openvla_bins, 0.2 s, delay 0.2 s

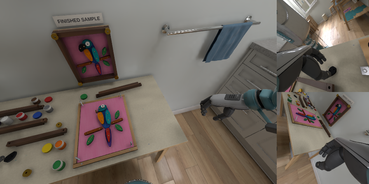R 294 94 464, 0 66 75, -76 -49 42, 27, tips 15 26 125, 24 67 126, 6 68 125. L -551 243 439, 0 66 75, -78 -47 42, 37, tips 15 -21 125, 24 -73 125, 7 -73 125. Base. Head 0 49. Camera 555, 0 -66 -75

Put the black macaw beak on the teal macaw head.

128 128 128 128 128 128 72 128 128 128 128 128 128 128 128 128 127 135 137 128 129 129 99 128 128 128 128 128 128 128 128 128 128 128 128 128 128
